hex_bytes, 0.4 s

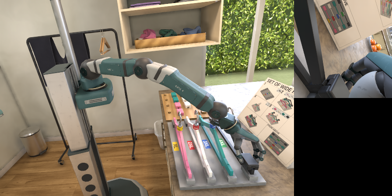R 357 523 503, -2 92 -40, 100 1 -1, 38, tips 15 19 124, 21 72 126, 4 72 125. Base. Camera 603, -4 39 92, 99 10 0

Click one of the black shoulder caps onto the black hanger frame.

81D80484A800800800C2B800800800800800800800800800800800800
